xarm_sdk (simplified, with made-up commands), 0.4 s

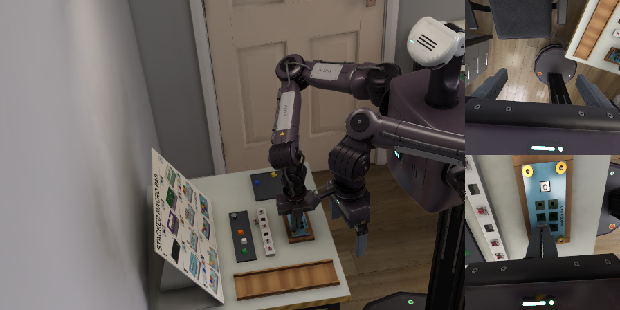R 357 -224 42, 0 0 -100, -97 23 0, 3. L 403 193 442, 0 0 -100, 0 -100 0, 110. Base. Camera 877 1077 1532, -20 -74 -65, -94 33 -9
right.set_servo_cartesian([356.7, -224.2, 41.7, 179.9, -0.1, -103.1])
right.set_gripper_position(20)
left.set_servo_cartesian([402.6, 192.9, 442.5, -180.0, 0.1, 0.0])
left.set_gripper_position(850)
base.move(0.0, 0.0, 0.0)

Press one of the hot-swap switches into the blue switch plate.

right.set_servo_cartesian([356.3, -224.2, 33.9, 179.9, -0.1, -103.1])
right.set_gripper_position(1)
left.set_servo_cartesian([402.5, 192.9, 442.5, -180.0, 0.1, 0.0])
base.move(0.1, 0.0, 0.0)
